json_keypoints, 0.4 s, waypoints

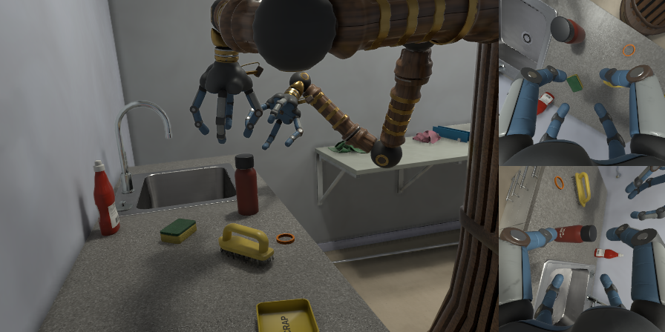R 544 -323 234, 47 70 -54, 87 -25 43, 128, tips 0 -74 179, 73 0 179, 0 73 179, -73 0 179. L 661 -56 299, 13 -18 -98, -99 4 -14, 91, tips 0 58 179, 52 0 179, 0 -52 179, -52 0 179. Camera 555 894 453, 5 -96 -26, -100 -3 -7
{"right": {"points": [487.1, -406.3, 298.3, 479.8, -303.7, 201.9, 607.8, -341.3, 265.6], "thumb": [0.0, -74.2, 179.1], "index": [73.3, 0.0, 179.0], "middle": [0.0, 73.3, 179.0], "ring": [-73.2, 0.0, 179.1]}, "left": {"points": [645.5, -34.0, 415.7, 606.0, -53.4, 291.1, 715.6, -57.9, 306.2], "thumb": [0.0, 58.2, 179.2], "index": [52.3, 0.0, 179.1], "middle": [0.0, -52.1, 179.1], "ring": [-52.3, 0.0, 179.1]}}

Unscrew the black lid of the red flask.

{"right": {"points": [509.4, -401.3, 233.7, 500.7, -306.9, 129.3, 624.0, -322.5, 210.0], "thumb": [0.0, -74.2, 179.3], "index": [73.8, 0.0, 179.2], "middle": [0.0, 73.8, 179.2], "ring": [-73.8, 0.0, 179.2]}, "left": {"points": [638.0, -140.6, 388.4, 599.9, -131.5, 265.4, 688.2, -165.8, 272.2], "thumb": [0.0, 46.3, 177.9], "index": [42.4, 0.0, 177.5], "middle": [0.0, -43.1, 177.5], "ring": [-42.4, 0.0, 177.5]}}
